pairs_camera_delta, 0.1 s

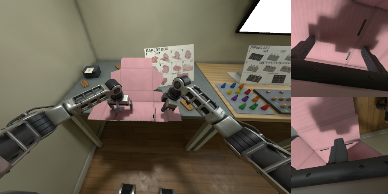R 106 75 578, -26 65 71, -10 71 -69, 0. L -151 73 631, 1 58 82, -100 -2 2, 110. Base. Camera 1298, 0 -72 -70

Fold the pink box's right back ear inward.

R: position x=+32 y=-27 z=+26 rotation rx=-0.2 ry=+6.4 rz=+12.2 | L: position x=+0 y=+8 z=+6 rotation rx=-0.4 ry=+0.1 rz=+0.4 grip=+1 | base forward=+0 left=+0 turn_left=+0.0
